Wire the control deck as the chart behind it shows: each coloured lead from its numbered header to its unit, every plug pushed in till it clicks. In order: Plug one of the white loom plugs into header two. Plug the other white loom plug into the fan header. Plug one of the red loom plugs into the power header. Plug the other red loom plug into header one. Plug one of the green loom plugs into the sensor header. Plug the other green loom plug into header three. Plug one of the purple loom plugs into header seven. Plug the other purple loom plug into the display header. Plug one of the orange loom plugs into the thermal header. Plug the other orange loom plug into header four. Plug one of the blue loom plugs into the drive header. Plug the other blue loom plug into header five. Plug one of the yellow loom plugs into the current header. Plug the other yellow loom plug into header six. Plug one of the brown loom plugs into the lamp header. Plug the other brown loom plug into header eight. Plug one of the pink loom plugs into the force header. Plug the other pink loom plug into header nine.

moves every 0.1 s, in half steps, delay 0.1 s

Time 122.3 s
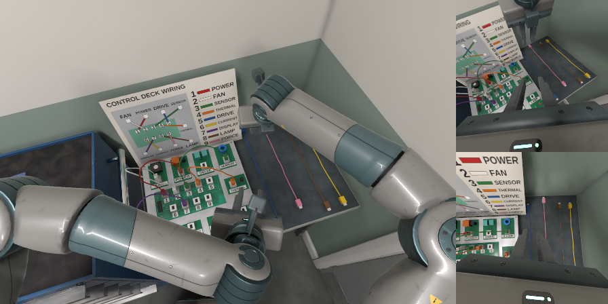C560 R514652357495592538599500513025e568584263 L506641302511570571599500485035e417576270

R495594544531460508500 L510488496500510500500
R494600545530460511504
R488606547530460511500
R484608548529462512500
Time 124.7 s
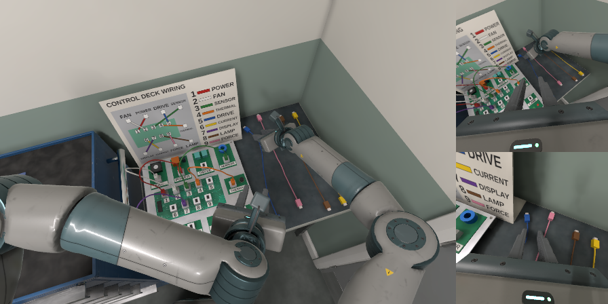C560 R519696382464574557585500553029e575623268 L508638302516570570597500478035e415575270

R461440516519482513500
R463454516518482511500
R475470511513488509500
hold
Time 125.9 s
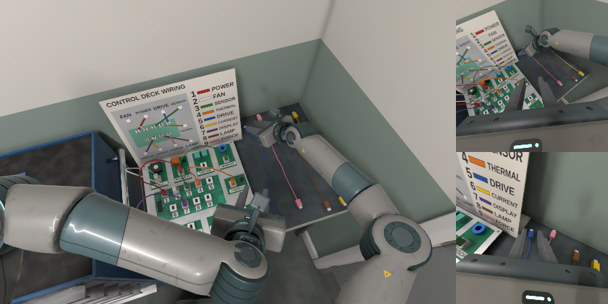C560 R511690387452564560578500563029e573629269 L508638302516570570597500478035e415575270

R480542517e466532524
R489520509502500499500e476516518
hold
hold
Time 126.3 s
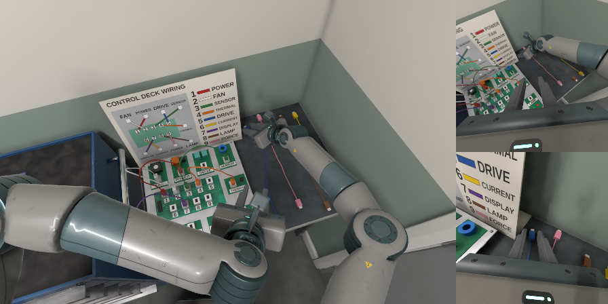C560 R508698391451564559578500563029e568634272 L508638302516570570598500478035e415575270

R497500497
hold
R497498497500500500471
hold
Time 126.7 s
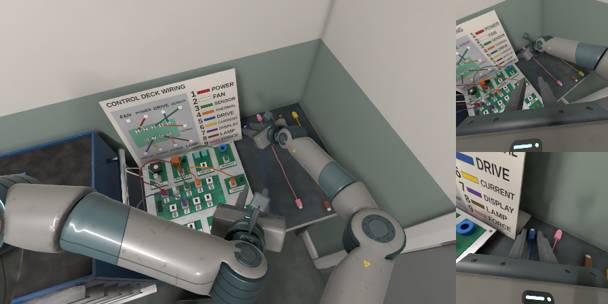C560 R508699391452564560577500563029e568634273 L508638302516570570597500478035e416574270

hold
hold
R497494497
R499478496
R501458489499500498500
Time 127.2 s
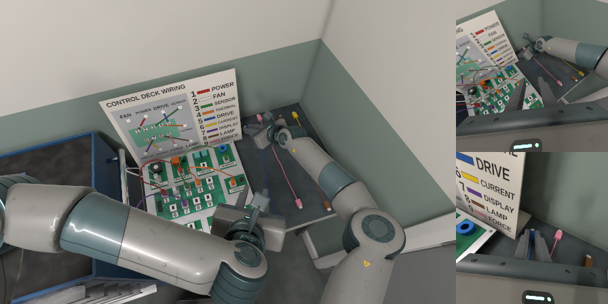C560 R508698391451564559577500563015e568634273 L508638302516570570597500478035e416574270

R505434475496502495500
R510418457491504492500
R516406436488506489500
R523402419484508487500
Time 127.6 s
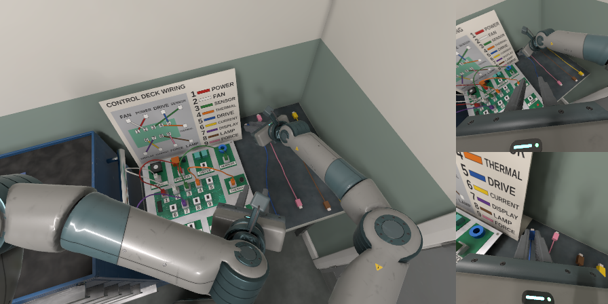C560 R509689387454566559578500562015e571628271 L508638302516570570597500478035e416574270

R525402407480508486500
R527402403480512486500
R527404400477514486500
R527402400477516486500e525414455
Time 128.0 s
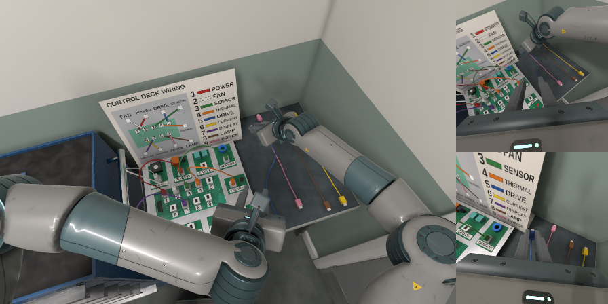C560 R513674374462575554581500558015e578612264 L508638302516570570597500478035e415574270

R527402400477518486500e520416453
R527402400477522486500
R526402401477524488500
R526402401477526488500
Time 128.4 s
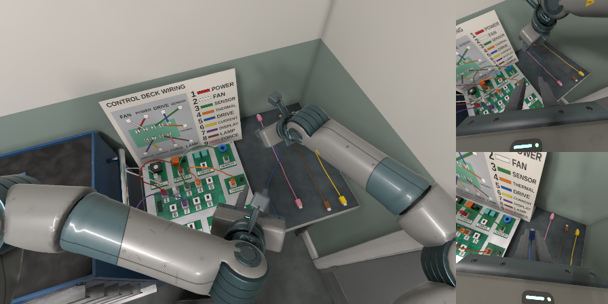C560 R518659359473583549587500549015e583599256 L508638302516570570597500478035e415575270

R526402401475528490500
R526402398475530490500
R526400398474532491500e494432466
R524400400474534491500
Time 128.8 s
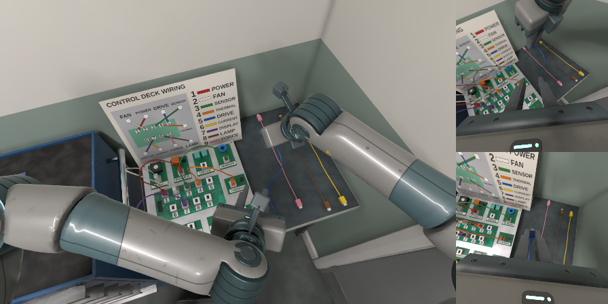C560 R522644344484589542594500535015e584588249 L508638302516570570597500478035e415575270

R522400407475538493500
R520400414476540494500
R517400427480542496500
R514402443485544497500
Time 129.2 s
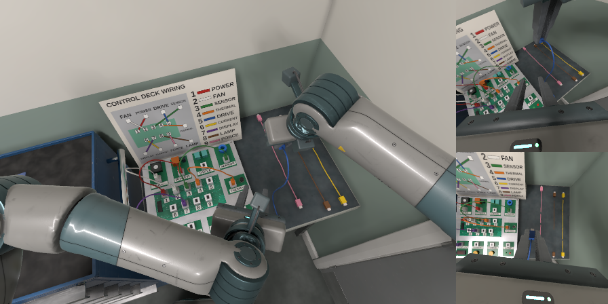C560 R526629330495594533599500516015e583578243 L508638302516570570597500478035e415575270

R513412463486544499500e466444495
R519424479487544500500e463450500
R523434490486544502500
R529440494486546502500
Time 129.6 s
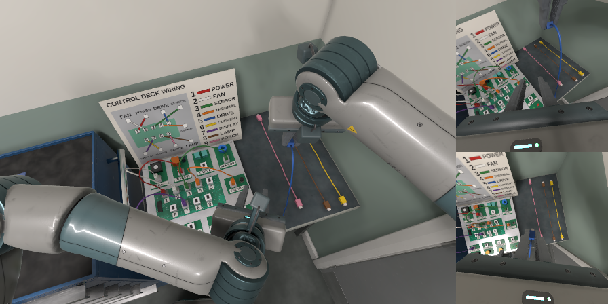C560 R529616324502597526600500492015e579569241 L508638302516570570598500478035e415575270

R527442495486548502500
R527446495486548502500
R523448496485550505500
R520450499485550505500
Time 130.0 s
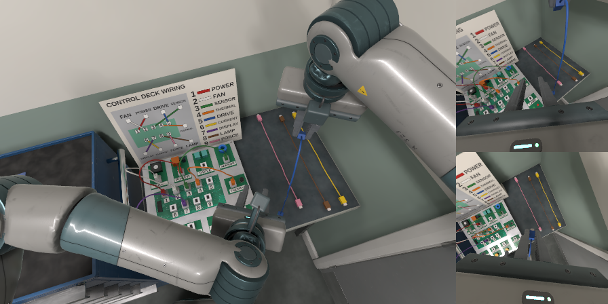C560 R534607324506598517594500467015e574564242 L508638302516570570598500478035e415575270

R514452501487550506500
R511454504487550506500
R507458505488550508500
R502460506489550509500
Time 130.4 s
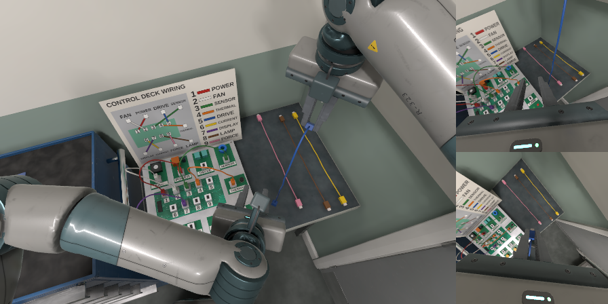C560 R537600324505600507582500442015e567560245 L508638302516570570598500478035e415575270

R500462506489550509500
R497464505491550511500
R492466507491550511500
R491468505492550512500
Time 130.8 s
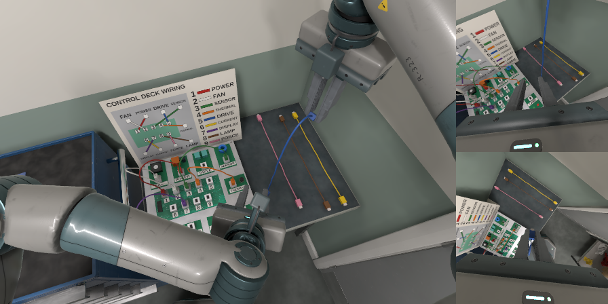C560 R537594326500600501563500422015e561558249 L508638302516570570598500478035e415575270

R489470502492548512500e466492522
R489472499493548514500e473494515
R488474495493550514500e481494509
R488476492495550515500
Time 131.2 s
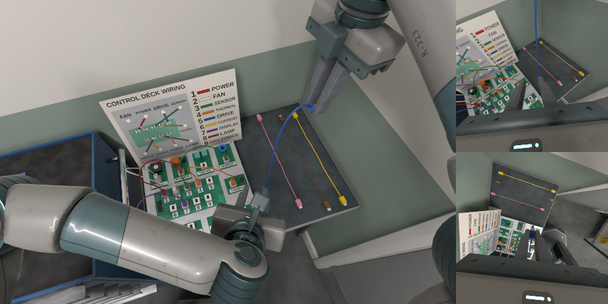C560 R536590327493600497540500408015e556557252 L508638302516570570598500478035e415575270

R488478486496550514500
R488480484497550515500
R489482478497550515500
R489484475499548517500
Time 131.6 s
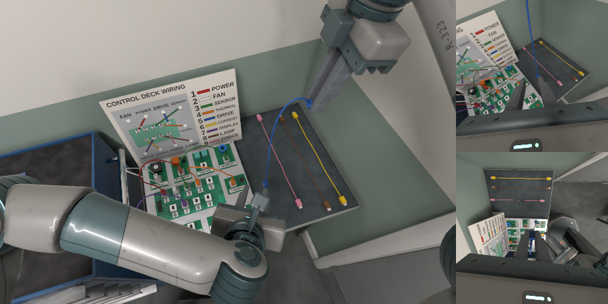C560 R534587325484599498513500401015e557556250 L508638302516570570597500478035e415575270

R491486474500544516500
R491490474500540513500
R492492478501532510500
R493494482501524507500
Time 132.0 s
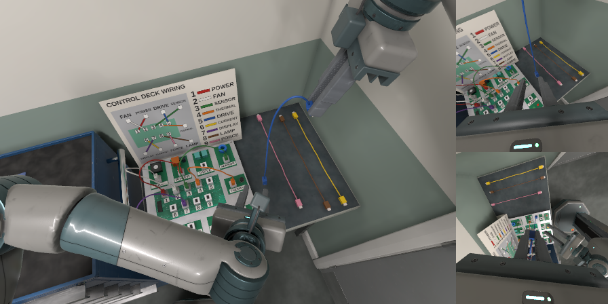C560 R533586322477597503489500401015e563555244 L508638302516570570597500478035e415575270

hold
R496496493
hold
hold
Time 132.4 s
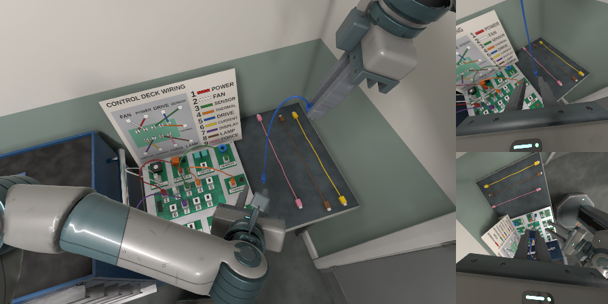C560 R533585320475597505481500402015e566555241 L508638302516570570597500478035e415575270

hold
hold
hold
R496498495
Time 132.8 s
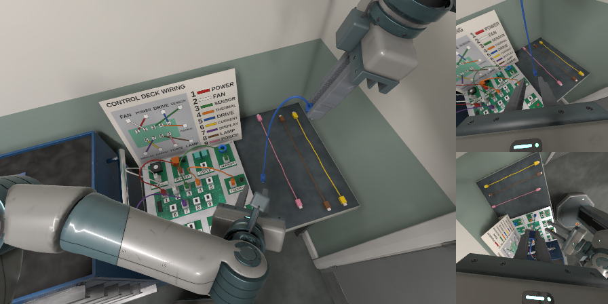C560 R533585320475597505481500402015e566555241 L508638302516570570597500478035e415575270

hold
hold
hold
hold
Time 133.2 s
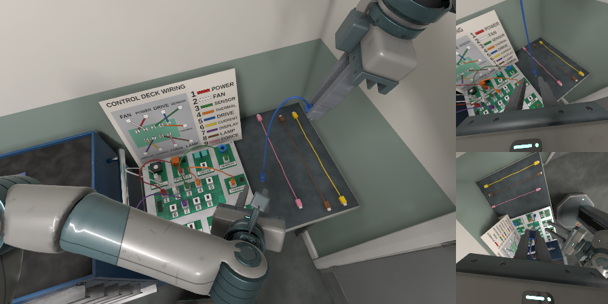C560 R533585320475597505481500402015e566555241 L508638302516570570597500478035e415575270

hold
hold
R505498488 L501514504
R513498478 L505532515
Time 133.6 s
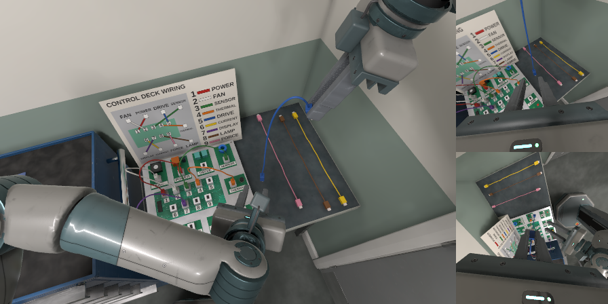C560 R533585320475597505481500402015e566555241 L508638302516570570597500478035e415575270

R519498473 L511560525
R519498473 L516578534
R513498481 L515576532
L509560526
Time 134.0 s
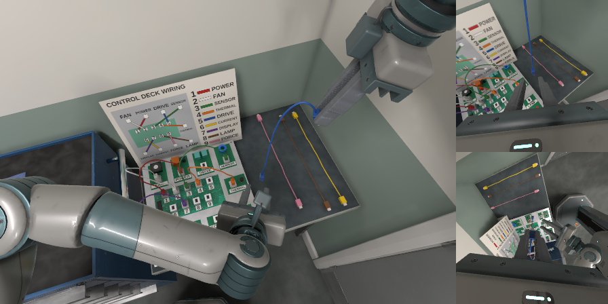C560 R536585316475597505481500402015e569556238 L510648306516570570598500478035e417580272

L505536515
R498496494
hold
hold
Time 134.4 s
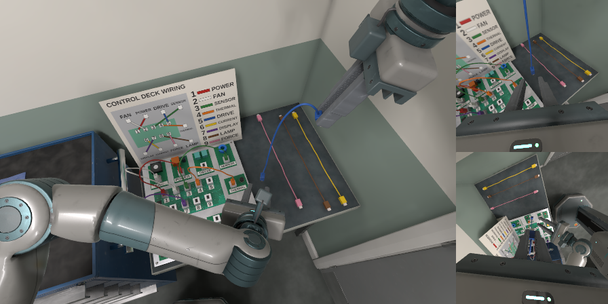C560 R536585316475597505481500402015e570556237 L511654309516570570598500478035e419585274

hold
hold
L502502511
L507506526
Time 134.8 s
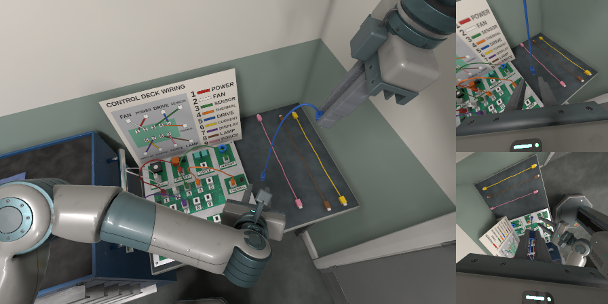C560 R536585316475597505481500402015e570556237 L512654309516570570597500478035e419585274

L511512543
L513516552e510522505
L512514548
L509510537
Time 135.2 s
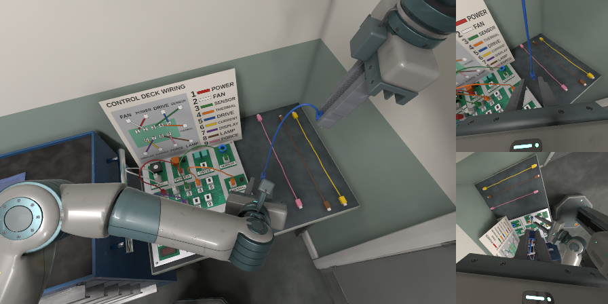C560 R536585316475597505481500402015e570556237 L514657317516570570598500478035e421588275

L506504522
hold
hold
hold
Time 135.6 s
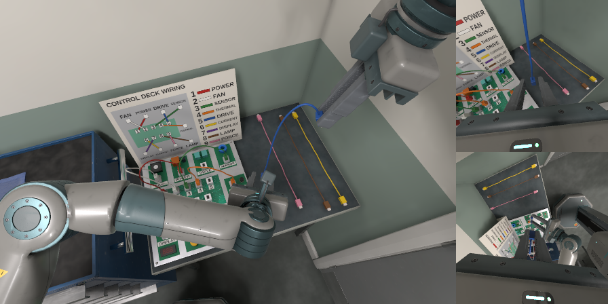C560 R536585316475597505481500402015e570556237 L515658320516570570597500478035e421590275

L499498498502500499465
hold
hold
hold
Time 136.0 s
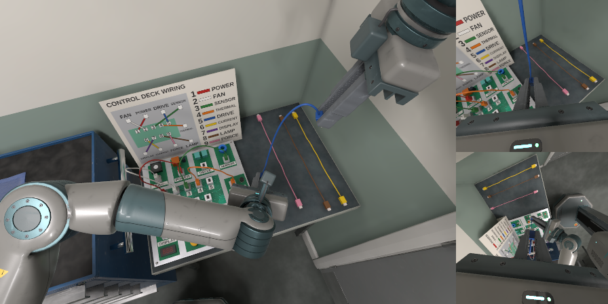C560 R536585316475597505481500402015e570556237 L515658320516569570597500478011e421590275

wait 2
R484510509500498503500 L481498482500494500500
R467526523501494504500 L463500466500486500500
R443550541502490509500 L435502440497476500500
R425568557502488511500 L415504423497466500500
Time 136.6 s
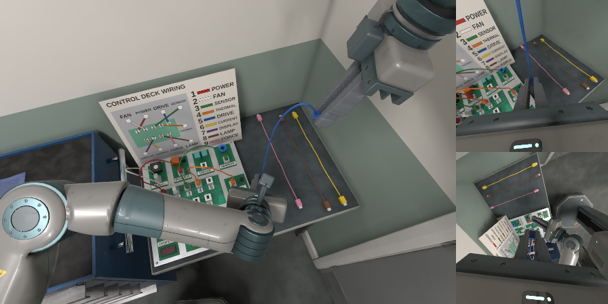C560 R535587317474596505482500402015e570557238 L513658318515569571598500480011e421589275

R414580566502486514500e479534561 L399506410497458500500
R410586570503484516500 L392510411498454501500
R408586571503484516500 L384522433497452503500
R408586571503484516500 L382536467497454503500e482504507
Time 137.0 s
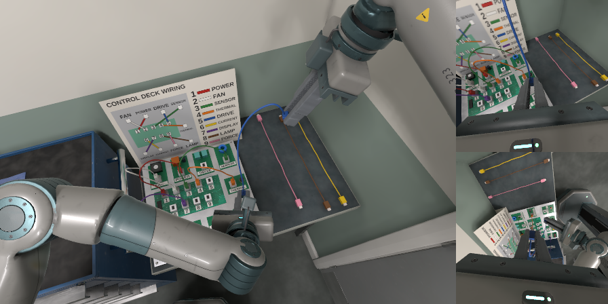C560 R523598327467595503490499401015e567561247 L499659306502570572600499499011e419586274

R407586573503484516500 L392550516497460503500e470522518
R405588574502484517500 L409560560498470501500
R405588571502484517500 L428566591498480501500
R408590571500484516500 L445566608500486500500
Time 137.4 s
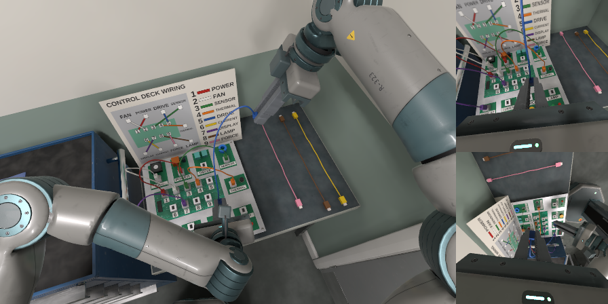C560 R509612338459591500499499400015e560568259 L482666305485571569598500521011e415588276

R409592568500484516500 L454564619500490500500
R407592564500484516500 L462560615
R409596560500484516500 L469548596502496499500
R409598557500484516500 L477534568
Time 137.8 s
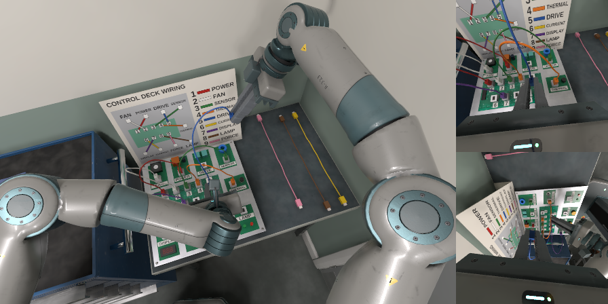C560 R493629351451587495509499400015e548582274 L474677325480571567596500528011e408598282

R410604549500484516500 L487518537502498499500
R413610540500484516500
R419616525499484514500
R427620507499486514500
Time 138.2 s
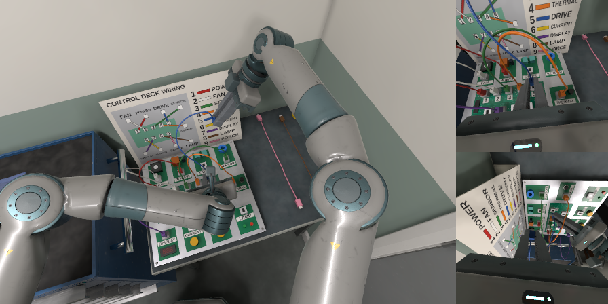C560 R480643358446583490517499402015e539592282 L472681332480571567596500529011e407601282

R442624482498488513500e488576523
R456624459499490511500
R471622435499490508500
R478616426499492508500
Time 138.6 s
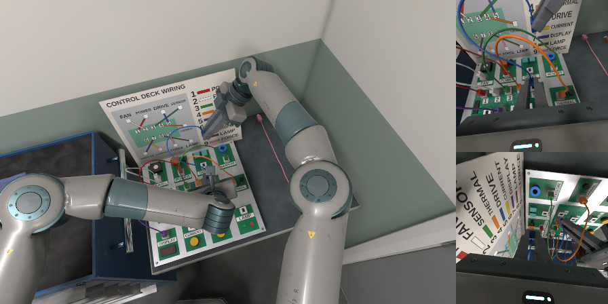C560 R470663358441579485525500403015e536604286 L472681332480571567596500529011e407601282

R485594434500494506500
R491566450498496504500
R494534471
R497516484
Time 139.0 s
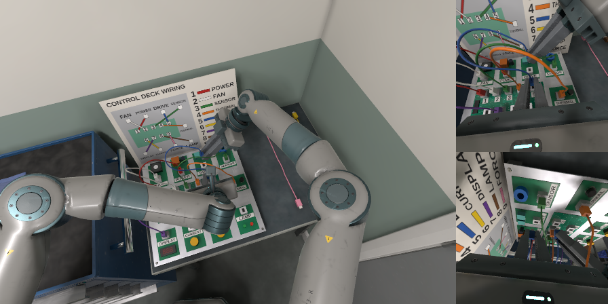C560 R468679348439577482528500404015e545610284 L472681332479571567596500529011e407601282

hold
hold
hold
hold
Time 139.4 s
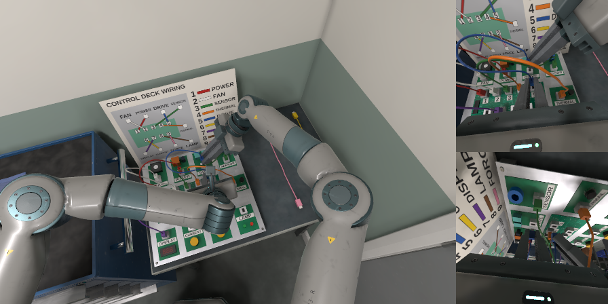C560 R468681346438577481529500404015e547611284 L472681332479571567596500529011e407601282

hold
R496506495 L497506497
R496516495 L499514496e506508500
R496522495 L499522496
R496522495 L499522496
R497520497 L497520497
